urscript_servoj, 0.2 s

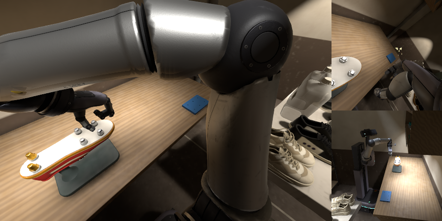R joints 158 13 58 99 126 105 -51, 390 -39 263, 0 0 -100, 33 -94 0, 29, tips 12 11 104, 13 68 105, 6 37 62, -8 33 55. Torso joints 653. Base. Head -36 44. Camera 116 -49 509, 58 -42 -70, -59 -81 0
servoj([2.7623, 0.2252, 1.0171, 1.7221, 2.2001, 1.8304, -0.8955])
rq_move(164)
set_thumb([0.012, 0.011, 0.104])
set_index([0.013, 0.068, 0.105])
set_middle([0.006, 0.037, 0.062])
set_ring([-0.008, 0.033, 0.055])
set_torso([0.653])
set_base([0.000, 0.000, 0.0000])
set_head([-0.6300, 0.7744])

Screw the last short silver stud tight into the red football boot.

servoj([2.7700, 0.2376, 1.0286, 1.7362, 2.1965, 1.8380, -0.9118])
rq_move(165)
set_thumb([0.013, 0.011, 0.104])
set_head([-0.6276, 0.7749])
